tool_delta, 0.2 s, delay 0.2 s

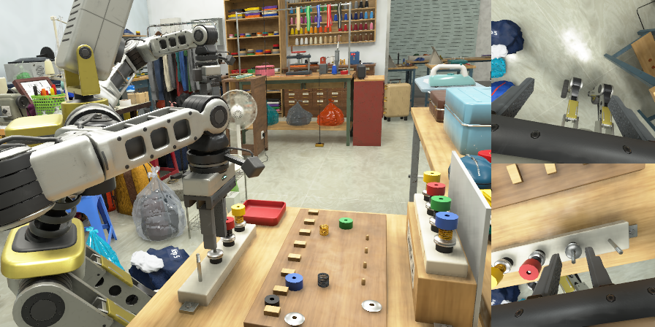R -69 306 631, 0 100 0, -32 0 -95, 36. L -119 165 1263, 0 100 0, 38 0 -92, 110. Base. Camera 377, -2 27 96, 100 6 0

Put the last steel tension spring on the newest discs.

R573504469500500500491 L500500500 B500500500
